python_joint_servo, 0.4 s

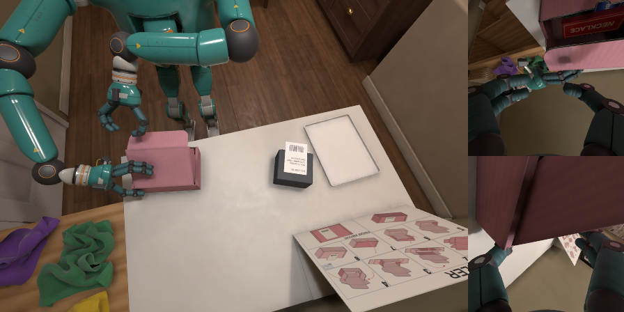R joints 105 44 -112 48 7 58 47, 655 -62 94, 5 85 -52, -46 48 74, 96, tips 0 -57 146, 12 56 147, -12 56 147. L joints 110 34 -77 111 43 -81 -2, 533 -90 195, 72 -24 -65, 31 95 0, 48, tips 0 33 129, 12 -32 131, -12 -32 130. Torso joints 432. Base. Camera 836 217 751, -36 2 -93, 7 100 0
right.servo_j([1.825, 0.760, -1.946, 0.844, 0.130, 1.013, 0.824])
right.gripper.move(0.096)
right.move_thumb(0.000, -0.057, 0.146)
right.move_index(0.012, 0.056, 0.147)
right.move_middle(-0.012, 0.056, 0.147)
left.servo_j([1.925, 0.595, -1.347, 1.942, 0.755, -1.422, -0.028])
left.gripper.move(0.048)
left.move_thumb(0.000, 0.033, 0.129)
left.move_index(0.012, -0.032, 0.131)
left.move_middle(-0.012, -0.032, 0.130)
torso.move(0.432)
base.move(0.000, 0.000, 0.000)

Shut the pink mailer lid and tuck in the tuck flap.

right.servo_j([1.827, 0.748, -1.950, 0.823, 0.134, 1.029, 0.855])
right.gripper.move(0.089)
right.move_thumb(0.000, -0.053, 0.146)
right.move_index(0.012, 0.054, 0.147)
right.move_middle(-0.012, 0.052, 0.147)
left.servo_j([1.845, 0.574, -1.422, 1.932, 0.568, -1.379, 0.035])
left.gripper.move(0.049)
left.move_index(0.012, -0.032, 0.130)
